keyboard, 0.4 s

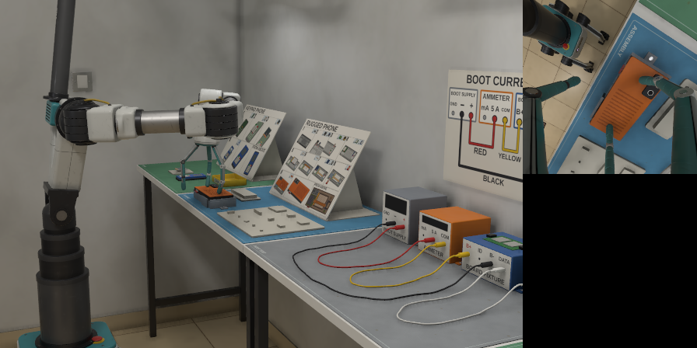R -196 464 2169, -9 100 -4, 92 9 39, 123, tips 0 -68 199, 59 34 200, -59 34 200. Base. Camera 518, 0 19 98, 100 0 0

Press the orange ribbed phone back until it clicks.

> r27 index 1 1 1 middle -1 -1 -1
